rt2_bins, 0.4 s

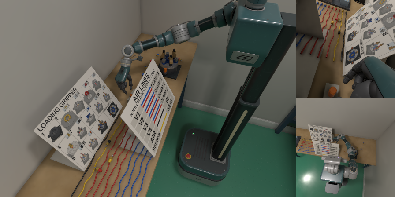R 573 168 82, -29 8 -95, 27 96 0, 17, tips 15 24 124, 15 69 125, 6 43 74, -10 40 66, -21 39 60. Base. Camera 189 899 884, 23 -64 -73, -94 -33 0

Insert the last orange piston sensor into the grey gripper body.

0 115 131 108 128 128 128 217 129 130 128 128 126 128 128 128 128 128 128 128 128 128 128 128 128 128
